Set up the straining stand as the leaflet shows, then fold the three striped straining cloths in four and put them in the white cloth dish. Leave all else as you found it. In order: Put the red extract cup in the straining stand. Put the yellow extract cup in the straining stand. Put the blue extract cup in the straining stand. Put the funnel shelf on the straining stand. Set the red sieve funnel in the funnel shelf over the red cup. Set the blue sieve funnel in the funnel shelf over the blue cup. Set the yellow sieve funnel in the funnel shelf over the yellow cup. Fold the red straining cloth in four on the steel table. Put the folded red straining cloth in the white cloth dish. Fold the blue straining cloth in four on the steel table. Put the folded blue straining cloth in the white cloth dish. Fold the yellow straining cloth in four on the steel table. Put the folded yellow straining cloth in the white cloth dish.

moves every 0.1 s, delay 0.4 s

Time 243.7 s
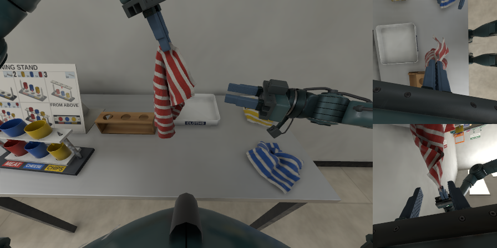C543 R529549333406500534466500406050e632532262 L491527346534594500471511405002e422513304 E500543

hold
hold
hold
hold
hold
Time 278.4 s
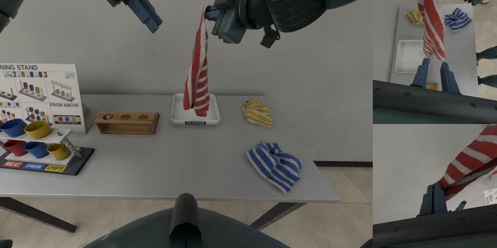C543 R516510363458514590463587468002e585472262 L484518358560580507484521404024e416517303 E500543

hold
hold
hold
hold
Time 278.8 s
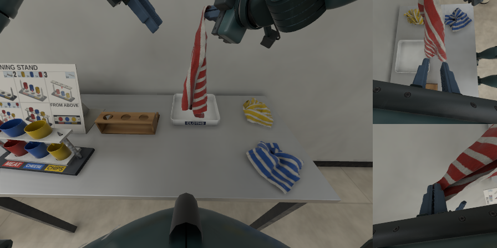C543 R516510363458514590463587468002e585472262 L484518358560580507484521404024e416517303 E500543

hold
hold
hold
hold
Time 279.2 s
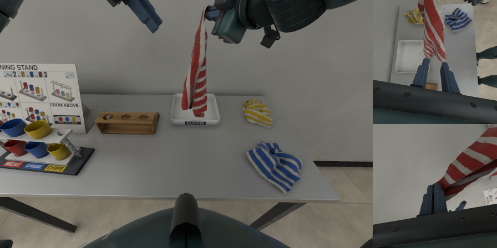C543 R516510363458514590463587468002e585472262 L484518358560580507484521404024e416517303 E500543

hold
hold
hold
hold
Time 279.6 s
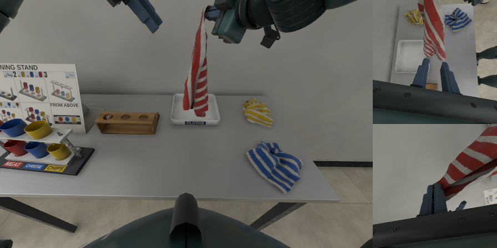C543 R516510363458514590463587468002e585472262 L484518358560580507484521404024e416517303 E500543

hold
hold
hold
hold
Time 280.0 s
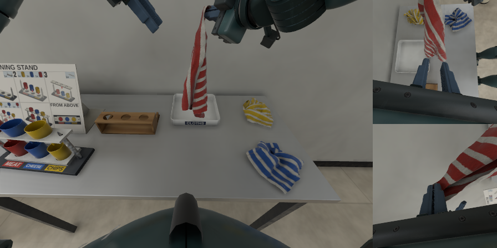C543 R516510363458514590463587468002e585472262 L484518358560580507484521404024e416517303 E500543

hold
hold
hold
hold
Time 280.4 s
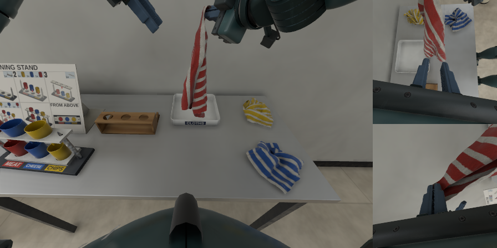C543 R516510363458514590463587468002e585472262 L484518358560580507484521404024e416517303 E500543

hold
hold
hold
hold
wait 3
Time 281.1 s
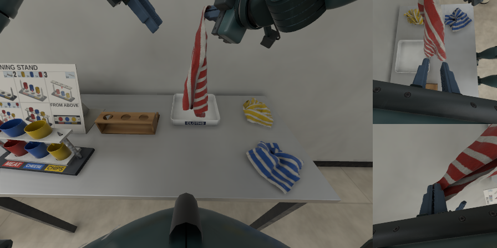C543 R516510363458514590463587468002e585472262 L484518358560580507484521404024e416517303 E500543

R499500500501501499500 L499500499502501500500
Re498499500 L498501498504503500500
R500499500499502498500e497499498 L497502497506505499500
R500498500499504497500e493497496 L496503497508507498500
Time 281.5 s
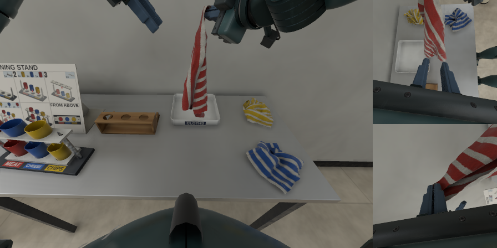C543 R516510363458514590463587468002e585472262 L484518358560580507484521404024e416517303 E500543

R499498500500505496500e488494495 L495503495510509498500
R499498500499505495500e486493494 L494504494512510498500
R501497500499505495500e486494493 L494504494512511498500
R501497500499506495500e485494493 L494504494513511498500
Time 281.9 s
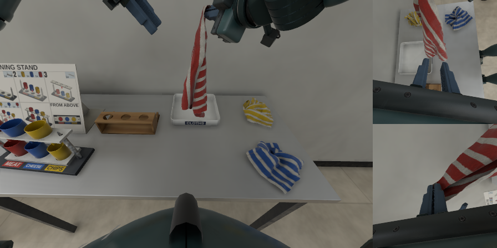C543 R516509363461516591464588469002e584472262 L483518357561578510479528406024e414518302 E500543

R500497501499506495500e484494494 L494504494513511498500
R499497500499505495500e484495494 L494504493513511498500
R500498500500505495500e485496494 L494504493513512498500
R501497500500506495500e485496494 L494504493513512498497
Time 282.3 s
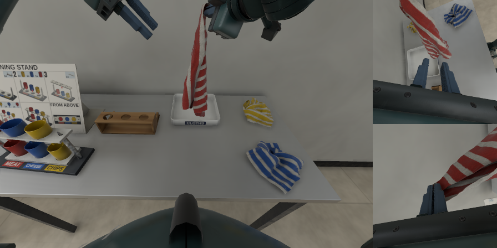C543 R516509363469519593468590471002e578469259 L481520355566574513466545418024e407523300 E500543

R501497500499506495500e484496494 L495505494513511498500
R500498500499505495500e485497495 L496505493513510498500
R499498500499504496500e489498497 L498505495514508499500
R500498500499504497500e494499499 L501505497516505499500
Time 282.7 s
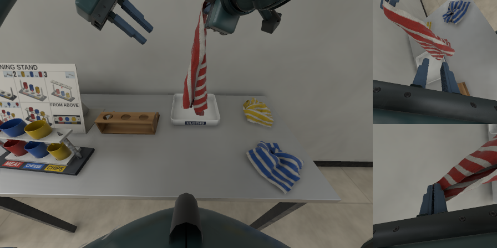C543 R516507363479522595473592473002e571467257 L478522352570569516454562436023e401528298 E500543

R500498500499503498500 L503505498517503500500
R500499500498503498500e498500501 L503505498517503500500
R500499500498503498500 L503505497517503500500
R500500500499503498500e500501503 L503505497517503500500
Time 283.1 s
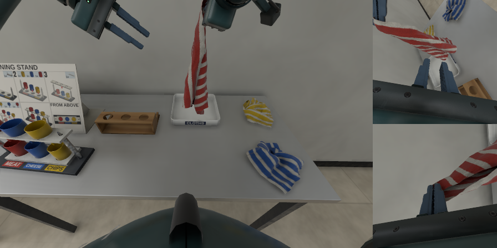C543 R516506363488525596477593473002e565466254 L477524349574564521448574458021e396534294 E500543

R500499500499502497500 L503505498517503499500
R500499500499502497500e501501504 L503505498517503500500
R500499500499503498500 L503505497517504500500
R500499500499503498500e501502505 L503504497517504500500
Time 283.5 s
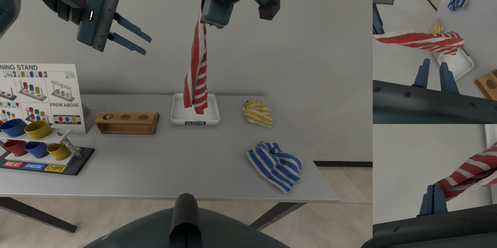C543 R516506363493528596478593471002e563466255 L478526348576556533447583481021e391539290 E500543

R500499500499503497500e503502507 L503504497517503500500
R500499500498503498500 L503504497517503500500
R500499500498503498500e501502505 L503505497516503499500
R499499500499503497500 L503505497517503499500
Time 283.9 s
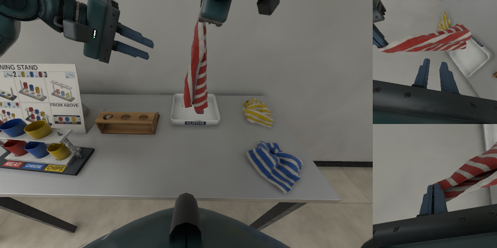C543 R516506363498529596481594471002e563466256 L479529347578546543447584507021e387544286 E500543

R500499501499503498500e502502506 L504504497517502501500
R500498500499502498500 L505504497517502502500
R501499500499502499500e503502507 L507505499516501504500
R500499500499502499500e503503508 L508506501516500506500
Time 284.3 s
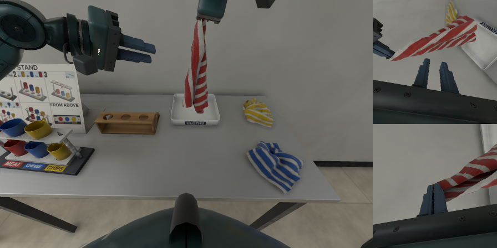C543 R516505363503532595483594469002e564467259 L481531345580533549448580531021e383548282 E500543

R500499500499502499500e502503507 L509505501516499506500
R500499500499502498500e501503507 L509505500516499506500
R500499500499503499500e501503507 L508505500516499506500
R500499500499503499500e501503507 L508505500516499506500
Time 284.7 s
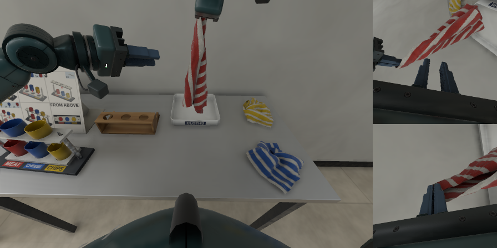C543 R516505363508533594484593468002e565468261 L483533345580524555445566551021e382552279 E500543

R500499500499502499500e501503506 L509504500516499506500
R500499501499502499500e501502506 L509504500516499507500
R500499500499502499500e501503507 L509504500516499506500
R500500500499502499500e501503506 L508504499515499505500
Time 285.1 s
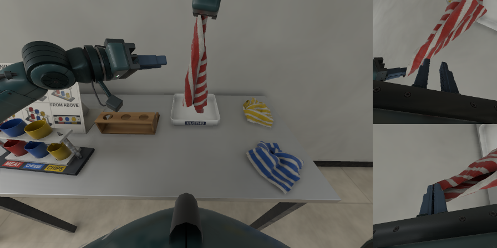C543 R516504363512535593484593467002e565469264 L487535345577516561439546565021e383554280 E500543

R500499500499502499500e501503506 L507504500513499505500
Re501503506 L506503500512499505500
R500500500499501499500e502503506 L506503500510499504500
R500500500499501499500e502503507 L505502500508499503500
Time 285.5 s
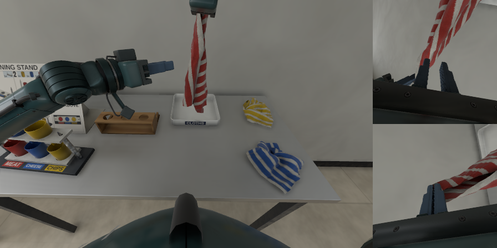C543 R516504363515536592485593466002e566470267 L491537345576508565435523573021e385559281 E500543

Re503503506 L503502500506499503500
L502501500504500502500
R500499500e501503504 L501501500
R500499500
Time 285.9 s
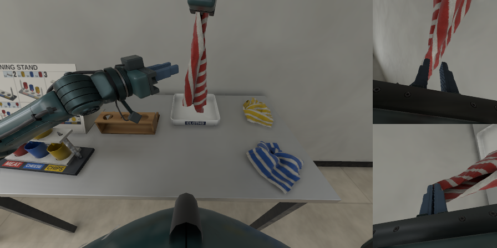C543 R516504363518538591485592465002e567472270 L494538345574502567433505574021e388563282 E500543

L500500500500500500500
hold
hold
hold
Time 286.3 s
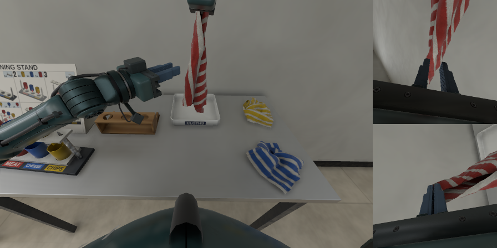C543 R516503363519538591485592465002e568473272 L495538345574500567433500574021e389565283 E500543

L500501500
R500501500e498497501 Le499497499
Re498493502 Le499496497
Re499490503 Le500496496
Re498488503 Le500496495
Re498487504 L500501500e500495494
